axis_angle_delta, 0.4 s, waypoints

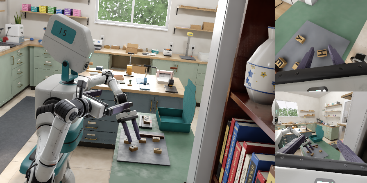R 330 -317 1330, 47 88 -7, 87 -48 -13, 128. L 432 137 941, 42 -45 -79, -73 -68 0, 56. Base. Camera 449 -1414 1704, -2 96 -29, 99 5 10

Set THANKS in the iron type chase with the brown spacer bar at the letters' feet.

right position: 0.0 0.0 0.0
left position: -0.1 0.1 -1.3; rotation: -0.55 0.14 -0.82 0.1
base: 0.0 0.0 0.0
